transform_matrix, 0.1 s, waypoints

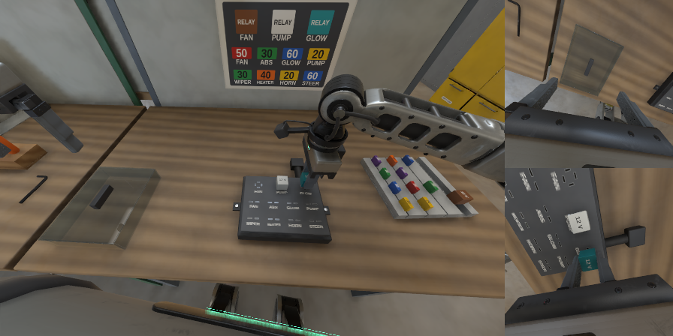R 391 -86 76, 0 0 -100, 99 11 0, 27. L 270 411 224, 0 0 -100, 26 -97 0, 110. Base. Head 9 50. Camera 116 12 419, 64 10 -76, 16 -99 0
right matrix: -0.109 0.994 0.000 0.391 0.994 0.109 0.003 -0.086 0.003 0.000 -1.000 0.076; gripper: 0.027
left matrix: 0.966 0.259 0.000 0.270 0.259 -0.966 0.001 0.411 0.000 -0.001 -1.000 0.224; gripper: 0.110
base: 0.000 0.000 0.000
head: 0.157 0.866

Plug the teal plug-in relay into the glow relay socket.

right matrix: -0.109 0.994 0.000 0.391 0.994 0.109 0.003 -0.086 0.003 0.000 -1.000 0.072; gripper: 0.000
left matrix: 0.967 0.256 0.000 0.270 0.256 -0.967 -0.002 0.411 0.000 0.002 -1.000 0.224
head: 0.142 0.857
